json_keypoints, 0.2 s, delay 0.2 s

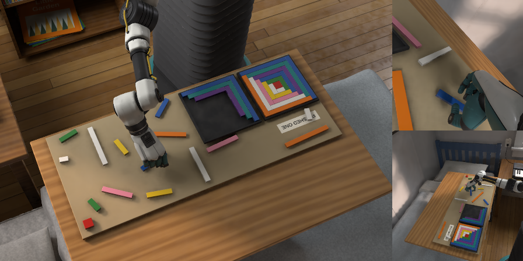R 489 -633 30, -1 0 -100, 100 1 -1, 13, tips 18 27 107, 17 67 107, 7 43 74, -10 40 66, -21 39 60. Base. Camera 1146 -1094 1563, -37 35 -86, 64 77 4
{"arm": {"points": [489.7, -632.4, 150.4, 472.7, -632.6, 30.5, 505.4, -632.5, 30.3], "thumb": [17.7, 27.0, 106.6], "index": [17.3, 66.5, 107.4], "middle": [6.6, 43.0, 74.0], "ring": [-9.8, 39.9, 65.8], "little": [-21.5, 38.8, 59.6]}, "base": [0.0, 0.0, 0.000]}

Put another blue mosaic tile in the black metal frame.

{"arm": {"points": [487.4, -630.5, 135.7, 471.2, -631.1, 15.7, 504.0, -630.6, 15.7], "thumb": [17.7, 27.4, 106.7], "index": [17.2, 66.5, 107.4], "middle": [6.6, 43.1, 74.2], "ring": [-9.9, 39.8, 65.7], "little": [-21.3, 38.7, 59.7]}, "base": [-0.1, 0.1, 0.000]}
